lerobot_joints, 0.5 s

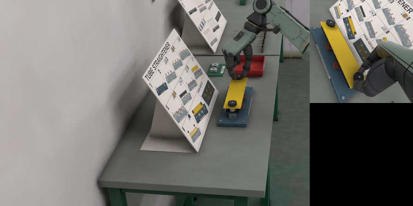R joints 28 13 105 37 -102 -60, 549 -108 934, 1 1 -100, 71 70 1, 11, tips 20 34 148, 21 76 149, 8 53 76, -13 51 67. Torso joints 713. Base. Camera 35 1573 1749, 41 -79 -46, -91 -41 -11
{"j1.pos": 28.1, "j2.pos": 12.6, "j3.pos": 104.8, "j4.pos": 36.7, "j5.pos": -101.7, "j6.pos": -60.1, "grip.pos": 10, "thumb_x.pos": 20.0, "thumb_y.pos": 34.5, "thumb_z.pos": 148.2, "index_x.pos": 20.8, "index_y.pos": 75.9, "index_z.pos": 149.1, "middle_x.pos": 8.1, "middle_y.pos": 53.3, "middle_z.pos": 76.2, "ring_x.pos": -13.4, "ring_y.pos": 50.8, "ring_z.pos": 67.3, "t1.pos": 713.4, "forward.pos": 0.0, "left.pos": 0.0, "turn_left.pos": 0.0}

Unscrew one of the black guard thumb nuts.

{"j1.pos": 28.2, "j2.pos": 12.6, "j3.pos": 104.6, "j4.pos": 36.8, "j5.pos": -101.7, "j6.pos": -60.1, "grip.pos": 17, "thumb_x.pos": 20.1, "thumb_y.pos": 26.9, "thumb_z.pos": 148.5, "index_x.pos": 20.2, "index_y.pos": 83.5, "index_z.pos": 149.4, "middle_x.pos": 8.1, "middle_y.pos": 52.8, "middle_z.pos": 77.7, "ring_x.pos": -13.4, "ring_y.pos": 50.0, "ring_z.pos": 69.3, "t1.pos": 713.4, "forward.pos": -0.2, "left.pos": 0.0, "turn_left.pos": 0.0}
